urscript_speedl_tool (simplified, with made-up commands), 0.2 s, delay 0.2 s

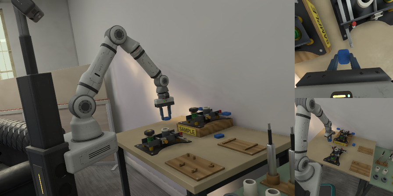R 71 317 1363, 0 100 -1, -96 0 -28, 35. Base. Camera 417, -2 13 99, 99 14 0

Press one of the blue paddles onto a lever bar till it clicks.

speedl(in_tool([0.017, 0.041, 0.082, 0.00, -0.01, -0.24]), a=5)
rq_move(255)
set_base([0.000, 0.000, 0.00])
